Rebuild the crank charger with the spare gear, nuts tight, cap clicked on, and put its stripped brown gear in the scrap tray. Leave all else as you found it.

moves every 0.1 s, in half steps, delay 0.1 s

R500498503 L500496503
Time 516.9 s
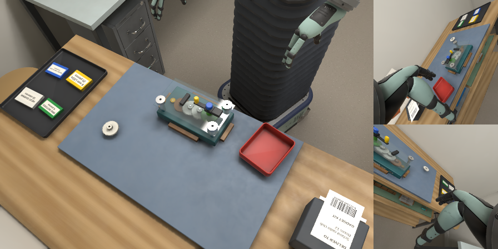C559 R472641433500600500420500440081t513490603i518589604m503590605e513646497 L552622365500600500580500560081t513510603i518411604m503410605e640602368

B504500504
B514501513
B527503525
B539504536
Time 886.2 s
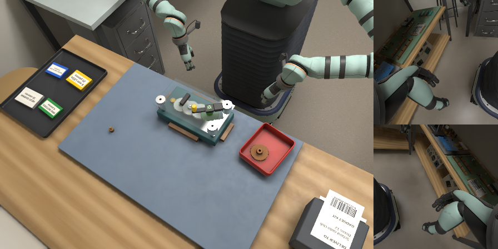C559 R481731462523591535497537407040t513513605i518566606m504565605e429661526 L559732412523590536583462540040t513487605i518435605m503435605e638661392

hold
hold
hold
hold
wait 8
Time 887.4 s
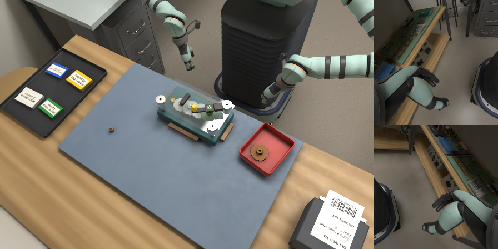C559 R481731462523591535497537407040t513513605i518566606m504565605e429661526 L559732412523590536583462540040t513487605i518435605m503435605e638661392

hold
hold
hold
hold
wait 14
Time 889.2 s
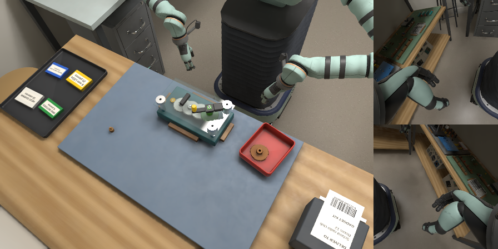C559 R481731462523591535497537407040t513513605i518566606m504565605e429661526 L559732412523590536583462540040t513487605i518435605m503435605e638661392

hold
hold
hold
hold
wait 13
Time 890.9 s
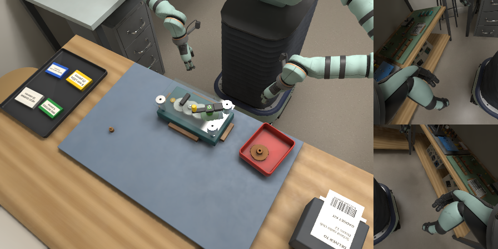C559 R481731462523591535497537407040t513513605i518566606m504565605e429661526 L559732412523590536583462540040t513487605i518435605m503435605e638661392

hold
hold
hold
hold
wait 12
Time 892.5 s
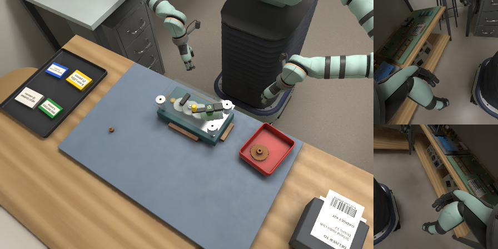C559 R481731462523591535497537407040t513513605i518566606m504565605e429661526 L559732412523590536583462540040t513487605i518435605m503435605e638661392

hold
hold
hold
hold
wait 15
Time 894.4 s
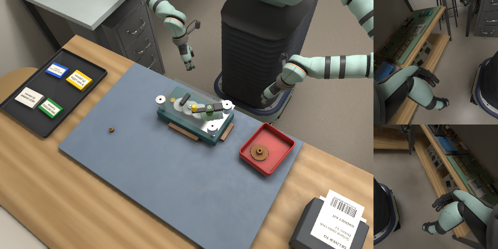C559 R481731462523591535497537407040t513513605i518566606m504565605e429661526 L559732412523590536583462540040t513487605i518435605m503435605e638661392

hold
hold
hold
hold
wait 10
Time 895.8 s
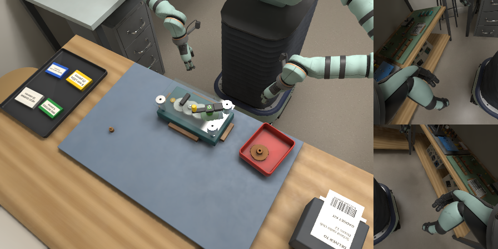C559 R481731462523591535497537407040t513513605i518566606m504565605e429661526 L559732412523590536583462540040t513487605i518435605m503435605e638661392

hold
hold
hold
hold
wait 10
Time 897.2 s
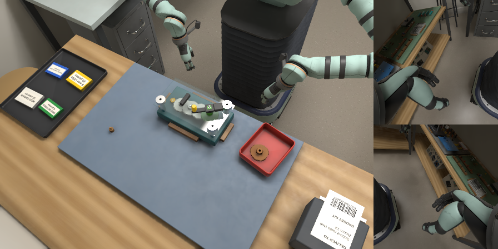C559 R481731462523591535497537407040t513513605i518566606m504565605e429661526 L559732412523590536583462540040t513487605i518435605m503435605e638661392

hold
hold
hold
hold
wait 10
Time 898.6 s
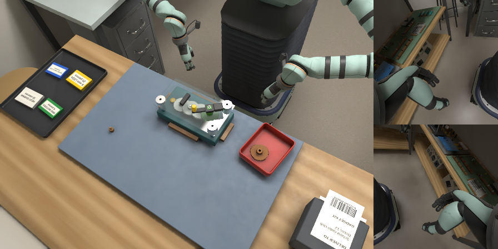C559 R481731462523591535497537407040t513513605i518566606m504565605e429661526 L559732412523590536583462540040t513487605i518435605m503435605e638661392

hold
hold
hold
hold
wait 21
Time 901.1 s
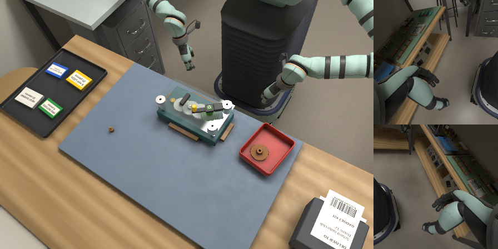C559 R481731462523591535497537407040t513513605i518566606m504565605e429661526 L559732412523590536583462540040t513487605i518435605m503435605e638661392

hold
hold
hold
hold
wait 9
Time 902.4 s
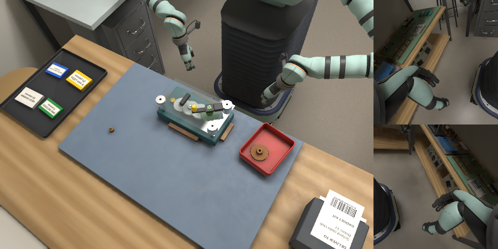C559 R481731462523591535497537407040t513513605i518566606m504565605e429661526 L559732412523590536583462540040t513487605i518435605m503435605e638661392

hold
hold
hold
hold
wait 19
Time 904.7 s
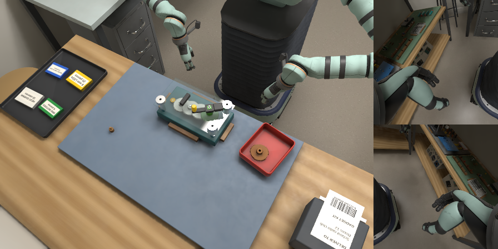C559 R481731462523591535497537407040t513513605i518566606m504565605e429661526 L559732412523590536583462540040t513487605i518435605m503435605e638661392

hold
hold
hold
hold
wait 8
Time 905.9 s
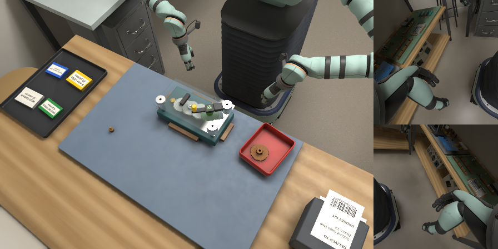C559 R481731462523591535497537407040t513513605i518566606m504565605e429661526 L559732412523590536583462540040t513487605i518435605m503435605e638661392

hold
hold
hold
hold
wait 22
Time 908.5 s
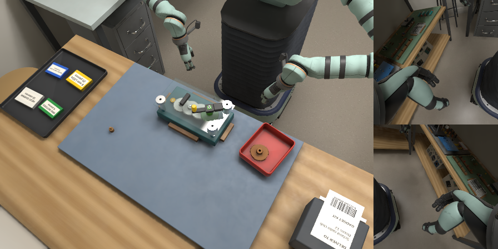C559 R481731462523591535497537407040t513513605i518566606m504565605e429661526 L559732412523590536583462540040t513487605i518435605m503435605e638661392

hold
hold
hold
hold
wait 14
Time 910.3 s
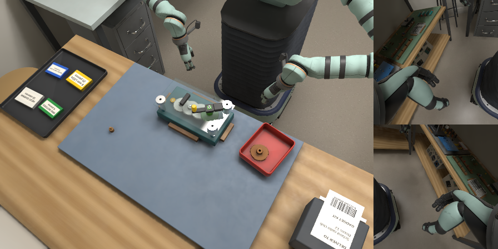C559 R481731462523591535497537407040t513513605i518566606m504565605e429661526 L559732412523590536583462540040t513487605i518435605m503435605e638661392

hold
hold
hold
hold
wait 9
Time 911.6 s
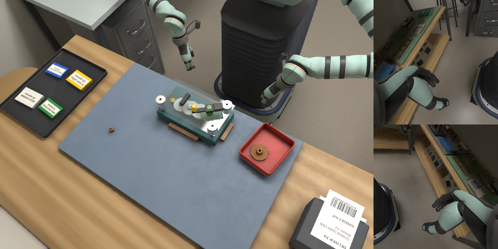C559 R481731462523591535497537407040t513513605i518566606m504565605e429661526 L559732412523590536583462540040t513487605i518435605m503435605e638661392

hold
hold
hold
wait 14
R501494501 L500494500
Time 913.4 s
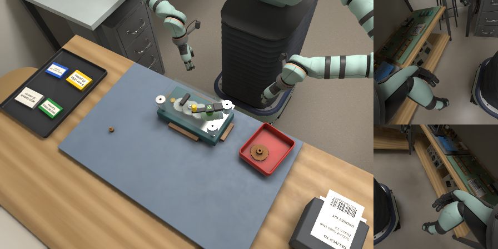C559 R481731462523591535497537407040t513513605i518566606m504565605e429661526 L559732412523590536583462540040t513487605i518435605m503435605e638661392

R500484500e503490500 L500484500499500501500e499492504
R500468500499500501500e510476504 L500468500e502476510
R501454501e513462507 L500456503e500462514
R502448504e513454507 L502448504499500501500e499454513
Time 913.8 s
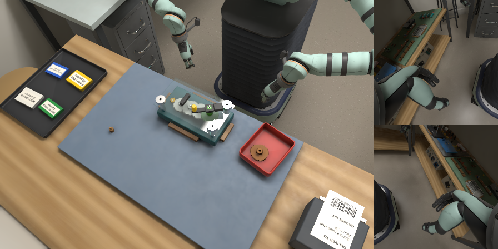C559 R481725461523591534497536407040t513513605i518566606m504565605e431655527 L559725412523591536584463541040t513487605i518435605m503435605e639655394

R500448503e511452505 L501446501e500454511
R500454500e511458502 L500454500e498458511
R500460500e511460502 L500462500e498462511
R500462500e511460502 L501462501e498462511
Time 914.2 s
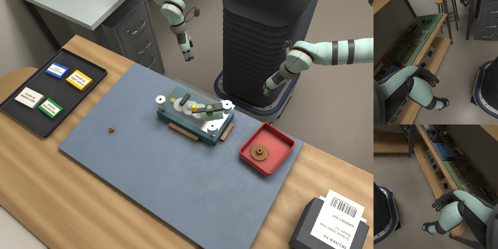C559 R481713462523591535497536407040t513513605i518566606m504565605e433645529 L559714412522591535584464541040t513487605i518435605m503435605e639645397

R501460501e511460502 L501458501e498460511
R503460503e513462504 L501460501e496462510
R500462503e511462502 L500464503e496464510
R500464503e511462502 L500462503e496464510
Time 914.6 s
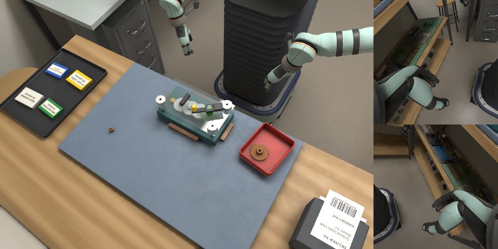C559 R481706462523591535497536407040t513513605i518566606m504565605e435636530 L559707412522591535584464541040t513487605i518435605m503435605e639636399

R501464501e511464502 L501464501501500499500e496462510
R501474501e513468501 L501474501e495468511
R501488501501500499500e510484498 Le495484509
hold
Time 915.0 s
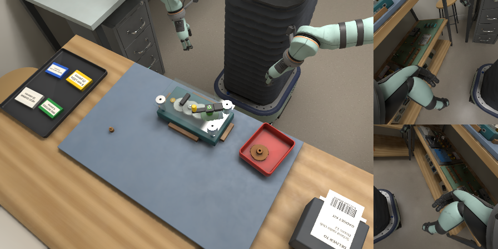C559 R481701462523591535498537407040t513513605i518566606m504565605e438629530 L559702412523590536583463540040t513487605i518435605m503435605e638629402

L501498501
hold
hold
hold
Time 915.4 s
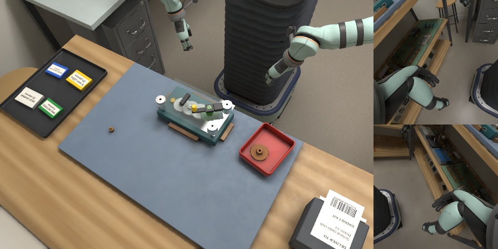C559 R481701462524590535498537407040t513513605i518566606m504565605e438629530 L559702412523590536583463540040t513487605i518435605m503435605e639630402

hold
hold
hold
hold
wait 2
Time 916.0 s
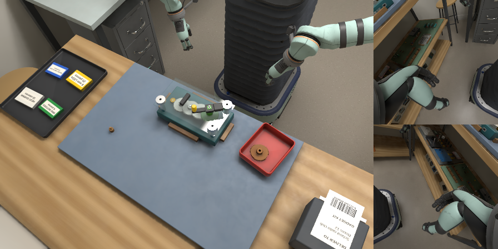C559 R481701462523591535498537407040t513513605i518566606m504565605e438629530 L559702412523590536583463541040t513487605i518435605m503435605e639630402

hold
hold
hold
hold
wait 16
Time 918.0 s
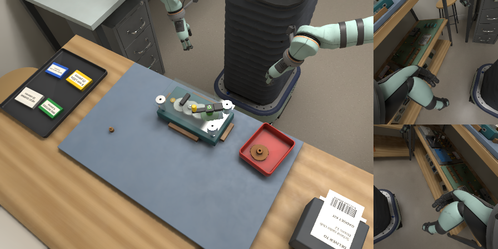C559 R481701462523591535497537407040t513513605i518566606m504565605e438629530 L559702412523590536583463541040t513487605i518435605m503435605e639629402

hold
hold
hold
hold
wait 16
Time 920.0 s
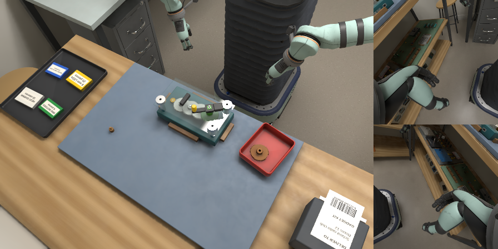C559 R481701462523591535497537407040t513513605i518566606m504565605e438629530 L559702412523590536583463541040t513487605i518435605m503435605e639629402

hold
hold
hold
hold
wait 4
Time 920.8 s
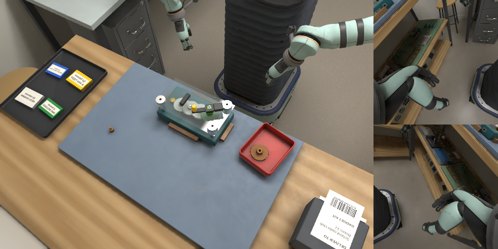C559 R481701462523591535497537407040t513513605i518566606m504565605e438629530 L559702412523590536583463541040t513487605i518435605m503435605e639629402

hold
hold
hold
hold
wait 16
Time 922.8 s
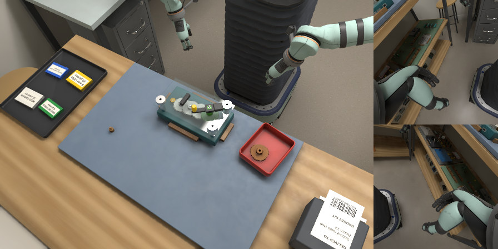C559 R481701462523591535497537407040t513513605i518566606m504565605e438629530 L559702412523590536583463541040t513487605i518435605m503435605e639629402

hold
hold
hold
hold
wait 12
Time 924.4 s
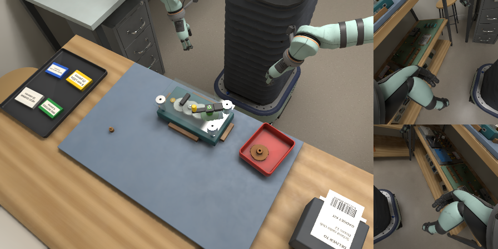C559 R481701462523591535497537407040t513513605i518566606m504565605e438629530 L559702412523590536583463541040t513487605i518435605m503435605e639629402

hold
hold
hold
hold
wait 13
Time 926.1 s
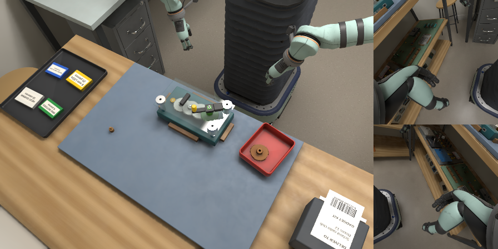C559 R481701462523591535497537407040t513513605i518566606m504565605e438629530 L559702412523590536583463541040t513487605i518435605m503435605e639629402

hold
hold
hold
hold
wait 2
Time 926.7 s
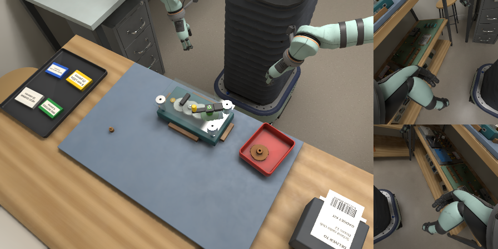C559 R481701462523591535497537407040t513513605i518566606m504565605e438629530 L559702412523590536583463541040t513487605i518435605m503435605e639629402

hold
hold
hold
hold
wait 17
